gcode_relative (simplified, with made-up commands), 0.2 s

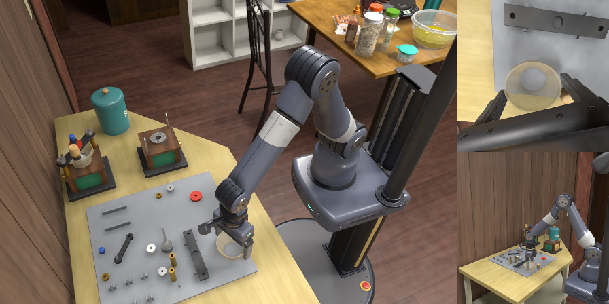R 463 144 54, 0 0 -100, 45 -89 0, 99. Base. Camera 645 656 977, -22 -67 -71, -95 33 -1

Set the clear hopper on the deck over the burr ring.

G91 G1 X0.4 Y-0.1 Z-0.1 A0.0 B0.0 C0.0 S96.0
